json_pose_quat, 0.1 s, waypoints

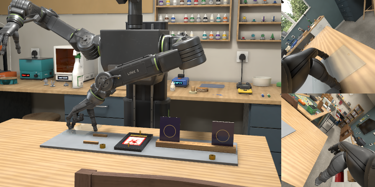R 387 -391 283, 0 0 -100, 100 0 0, 81, tips 13 -10 103, 18 89 104, 3 90 105, -11 90 102, -24 88 86. L 411 -68 19, 1 -1 -100, -10 100 -2, 81, tips 13 8 104, 20 -86 105, 6 -87 105, -8 -35 50, -18 -34 45. Base. Camera 1484 536 354, -93 -33 -17, -34 94 0
{"right": {"position": [0.387, -0.391, 0.283], "rotation": [0.001, -0.707, -0.707, 0.000], "gripper": 0.081, "thumb": [0.013, -0.010, 0.103], "index": [0.018, 0.089, 0.104], "middle": [0.003, 0.090, 0.105], "ring": [-0.011, 0.090, 0.102], "little": [-0.024, 0.088, 0.086]}, "left": {"position": [0.411, -0.068, 0.019], "rotation": [0.006, -0.049, 0.999, -0.007], "gripper": 0.081, "thumb": [0.013, 0.008, 0.104], "index": [0.020, -0.086, 0.105], "middle": [0.006, -0.087, 0.105], "ring": [-0.008, -0.035, 0.050], "little": [-0.018, -0.034, 0.045]}, "base": [0.000, 0.000, 0.000]}

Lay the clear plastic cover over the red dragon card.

{"right": {"position": [0.387, -0.390, 0.282], "rotation": [0.000, -0.707, -0.707, 0.000]}, "left": {"position": [0.398, -0.070, 0.019], "rotation": [0.004, -0.048, 0.999, -0.007], "thumb": [0.012, 0.009, 0.104], "index": [0.020, -0.087, 0.105], "middle": [0.006, -0.088, 0.105], "ring": [-0.008, -0.034, 0.050], "little": [-0.017, -0.033, 0.045]}}
